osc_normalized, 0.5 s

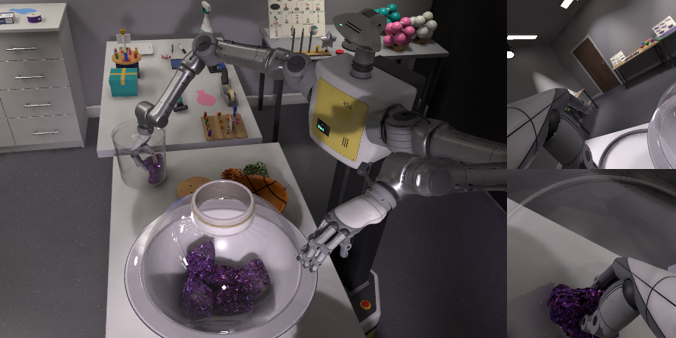R 542 -576 40, -32 37 -87, 83 -34 -44, 15, tips 15 28 135, 25 60 136, 6 60 136, -11 57 133. L 596 433 507, 38 0 -93, -93 0 -38, 104, tips 9 10 133, 25 -112 135, 6 -113 135, -11 -113 131. Base. Camera 1102 822 1204, -49 -62 -62, -81 59 5

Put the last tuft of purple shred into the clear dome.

[0.001, 0.000, 0.025, 0.000, 0.000, 0.000, 0.96, -0.004, -0.022, 0.008, 0.001, 0.007, 0.008, 0.000, 0.000, 0.000, -0.001, 0.006, 0.000, 0.000, 0.000, 0.000, 0.000, 0.000, 0.000, -1.00, 0.000, 0.000, 0.000, 0.000, 0.000, 0.000, 0.000, 0.000, 0.000, 0.000, 0.000, 0.000, 0.000, 0.000, 0.000]
